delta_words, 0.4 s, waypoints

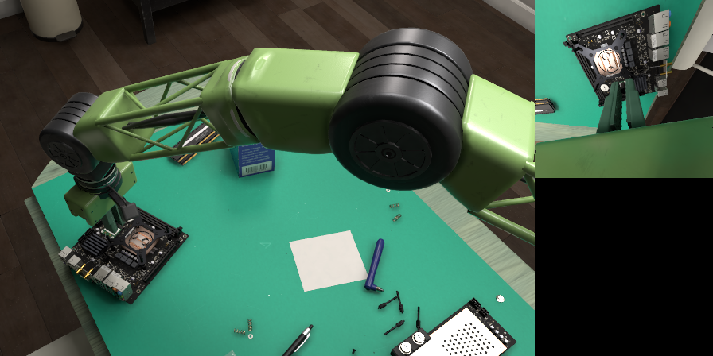R -252 806 533, 0 100 0, -52 0 -85, 9. Base. Camera 884, 2 78 63, 100 -2 0

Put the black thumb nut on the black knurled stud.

R left 18 down 18 near 5 tipaway 0 close 1 B500500500
